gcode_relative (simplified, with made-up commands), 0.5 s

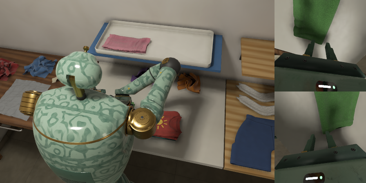R 332 -77 55, 13 0 -99, 99 -1 13, 36. L 365 141 54, 14 0 -99, -99 -1 -14, 36. Base. Camera -476 -388 1217, 64 19 -74, 24 -97 -4

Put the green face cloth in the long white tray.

T1 G91 G1 X3.7 Y0.8 Z-5.6
T2 G91 G1 X-1.8 Y-0.2 Z-4.5
